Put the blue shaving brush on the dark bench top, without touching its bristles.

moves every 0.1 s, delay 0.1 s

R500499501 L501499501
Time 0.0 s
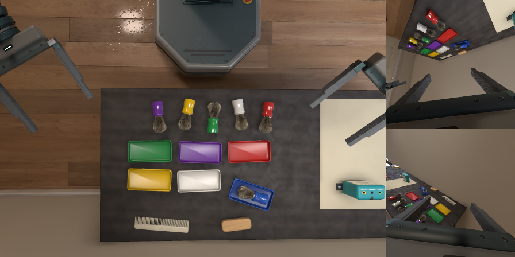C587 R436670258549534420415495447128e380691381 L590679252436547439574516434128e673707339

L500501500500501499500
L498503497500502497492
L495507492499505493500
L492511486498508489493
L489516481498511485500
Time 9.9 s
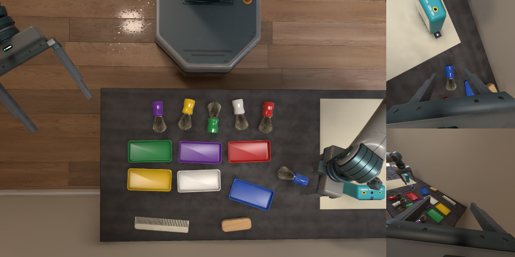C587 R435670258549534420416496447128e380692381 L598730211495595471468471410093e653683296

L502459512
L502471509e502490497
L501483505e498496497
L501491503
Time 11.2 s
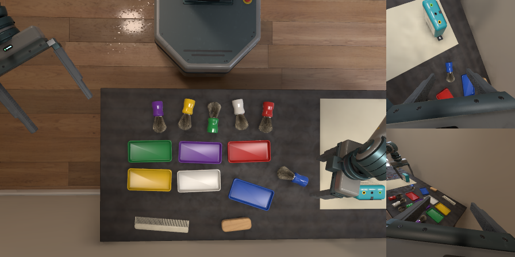C587 R435670258549534420416496447128e380692381 L599716214495595471468471410100e656677295

done
